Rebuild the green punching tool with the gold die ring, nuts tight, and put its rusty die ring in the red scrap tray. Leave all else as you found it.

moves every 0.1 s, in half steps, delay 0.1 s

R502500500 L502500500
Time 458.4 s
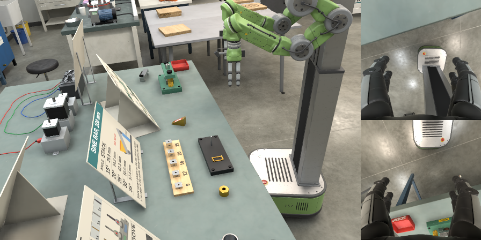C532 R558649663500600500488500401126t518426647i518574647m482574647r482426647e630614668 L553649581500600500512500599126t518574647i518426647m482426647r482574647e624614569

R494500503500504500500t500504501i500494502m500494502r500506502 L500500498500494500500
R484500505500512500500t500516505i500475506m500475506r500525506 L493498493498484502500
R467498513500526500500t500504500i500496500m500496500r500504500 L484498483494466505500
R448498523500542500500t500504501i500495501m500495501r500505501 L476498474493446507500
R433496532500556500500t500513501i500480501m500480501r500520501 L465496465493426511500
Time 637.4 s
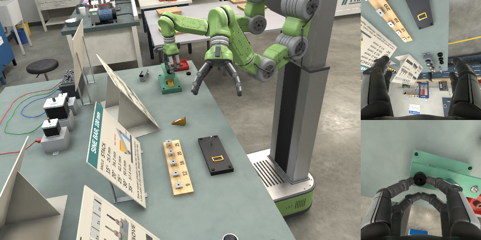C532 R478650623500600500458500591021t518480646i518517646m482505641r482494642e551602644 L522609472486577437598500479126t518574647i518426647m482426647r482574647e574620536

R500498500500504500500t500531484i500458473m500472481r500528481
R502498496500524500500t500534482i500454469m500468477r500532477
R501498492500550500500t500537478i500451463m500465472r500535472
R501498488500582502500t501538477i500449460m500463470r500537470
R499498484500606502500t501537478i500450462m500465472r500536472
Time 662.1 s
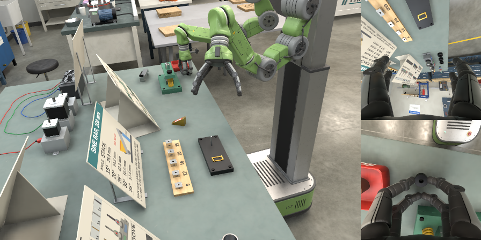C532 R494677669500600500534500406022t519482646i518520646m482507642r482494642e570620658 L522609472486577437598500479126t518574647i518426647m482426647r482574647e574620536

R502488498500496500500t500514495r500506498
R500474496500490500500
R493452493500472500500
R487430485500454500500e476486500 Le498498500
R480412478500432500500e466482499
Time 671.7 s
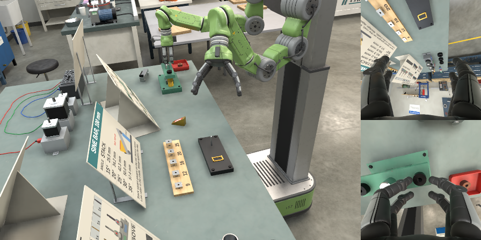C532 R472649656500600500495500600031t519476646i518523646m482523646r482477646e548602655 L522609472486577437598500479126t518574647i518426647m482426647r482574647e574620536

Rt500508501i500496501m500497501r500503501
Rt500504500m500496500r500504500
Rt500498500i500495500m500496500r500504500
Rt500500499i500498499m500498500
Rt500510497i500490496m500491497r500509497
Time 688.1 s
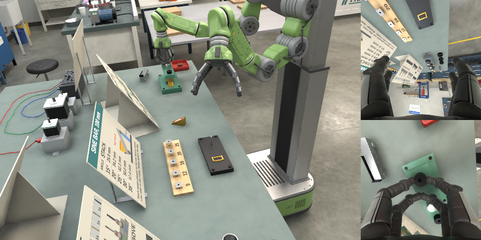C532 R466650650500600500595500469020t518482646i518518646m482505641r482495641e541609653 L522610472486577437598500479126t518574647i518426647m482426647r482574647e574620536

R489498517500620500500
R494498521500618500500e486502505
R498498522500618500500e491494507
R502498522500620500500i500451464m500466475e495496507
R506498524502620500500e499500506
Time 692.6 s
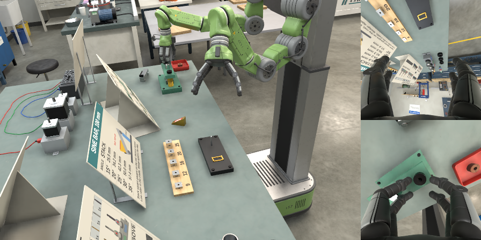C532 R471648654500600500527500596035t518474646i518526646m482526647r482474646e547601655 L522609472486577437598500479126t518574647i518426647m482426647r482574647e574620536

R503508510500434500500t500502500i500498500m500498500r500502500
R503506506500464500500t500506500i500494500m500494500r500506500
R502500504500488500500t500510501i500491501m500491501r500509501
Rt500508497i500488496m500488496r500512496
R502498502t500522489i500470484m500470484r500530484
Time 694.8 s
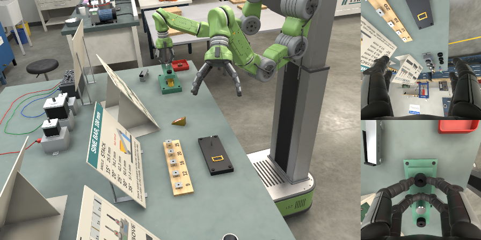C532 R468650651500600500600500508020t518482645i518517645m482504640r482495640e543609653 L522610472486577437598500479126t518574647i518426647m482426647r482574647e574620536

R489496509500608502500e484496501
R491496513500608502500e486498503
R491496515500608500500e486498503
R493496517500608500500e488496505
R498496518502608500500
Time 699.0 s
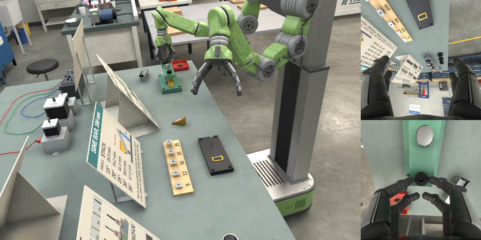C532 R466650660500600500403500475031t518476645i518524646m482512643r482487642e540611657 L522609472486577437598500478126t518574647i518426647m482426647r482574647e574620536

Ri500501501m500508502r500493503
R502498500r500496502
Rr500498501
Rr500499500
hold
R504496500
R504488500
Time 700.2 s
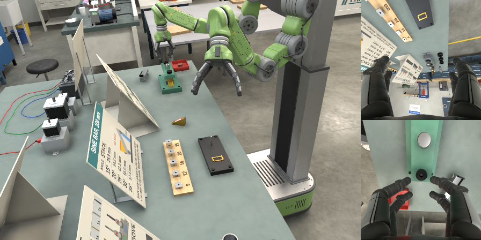C532 R466642661500600500403500474039t518472646i518527647m482527646r482473646e540605657 L522609472486577437598500479126t518574647i518426647m482426647r482574647e574620536

R524472564t500497500i500504500m500504500r500496500
R529488580t500497500
R530496588t500496500i500504500m500504500r500496500
R530498588
R527498578t500496500i500504500m500505500r500495500
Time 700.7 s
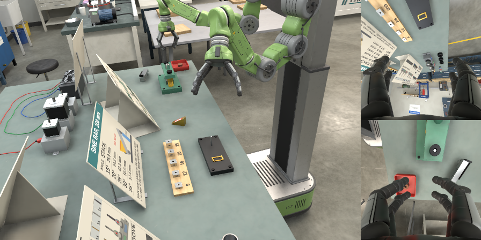C532 R472635678500600500403500475049t518468646i518532647m482532646r482468647e544600664 L522609472486577437598500479126t518574647i518426647m482426647r482574647e574620536

R524500562m500503500r500497500
R518498543t500495500i500505500m500505500r500495500
R510498523
R505498510
hold
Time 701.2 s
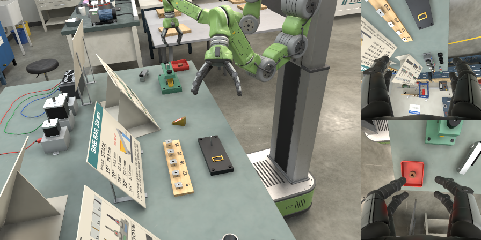C532 R477635693500600500403500475060t518462646i518538647m482538646r482462646e546599670 L522609472486577437598500479126t518574647i518426647m482426647r482574647e574620536

hold
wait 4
R504498498
hold
hold
R502500500
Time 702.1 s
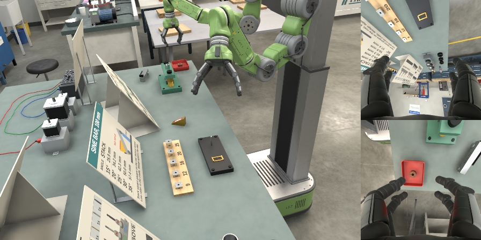C532 R478635694500600500403500475062t518461646i518539647m482539646r482461646e546599670 L522609472486577437598500479126t518574647i518426647m482426647r482574647e574620536

hold
hold
hold
hold
hold
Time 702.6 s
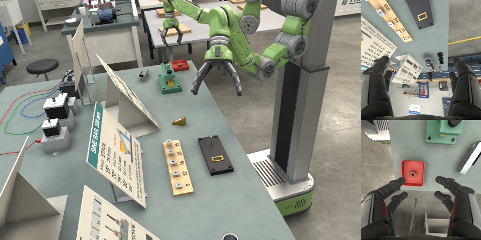C532 R477636694500600500403500475062t518461646i518539647m482539646r482461646e546599670 L522609472486577437598500479126t518574647i518426647m482426647r482574647e574620536

hold
hold
hold
hold
hold
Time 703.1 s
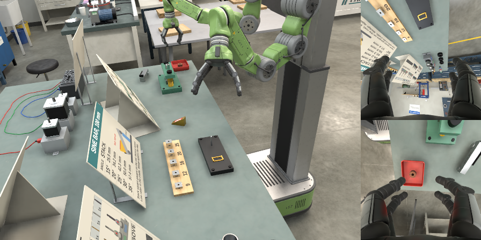C532 R477635694500600500403500475062t518461646i518539647m482539646r482461646e546599670 L522609472486577437598500479126t518574647i518426647m482426647r482574647e574620536

done
